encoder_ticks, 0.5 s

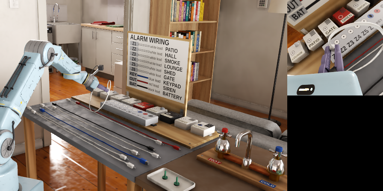R joints -2 45 1 75 -92 63 -89, 757 -116 897, 43 -75 -50, -87 -50 0, 11. Torso joints 356. Base. Camera -759 -726 1344, 93 25 -28, 27 -96 4
2026,2565,2064,2904,1004,2770,1034,11,356,0,0,2048

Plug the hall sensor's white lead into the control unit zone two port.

2057,2592,2062,2860,1016,2744,1011,0,356,0,0,2048
